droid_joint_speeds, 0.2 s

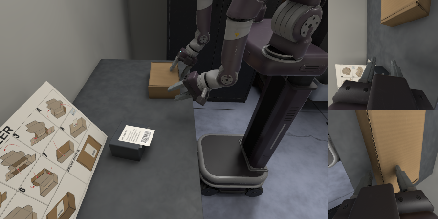R joints -20 26 62 96 17 -34 -88, 404 -100 67, 51 2 -86, 86 3 51, 64. L joints 19 6 86 90 -37 -57 -88, 426 197 139, 79 -26 -56, -55 13 -83, 40. Torso joints 775. Base. Camera 452 828 604, 2 -75 -66, -100 -2 0

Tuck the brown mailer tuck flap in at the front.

[0.00, 0.06, 0.01, -0.06, -0.01, -0.02, 0.01, 0.32, 1.15, 1.13, -0.29, -0.38, -0.77, -0.99, -0.52, 0.58, 0.006, 0.000, 0.000, 0.00]
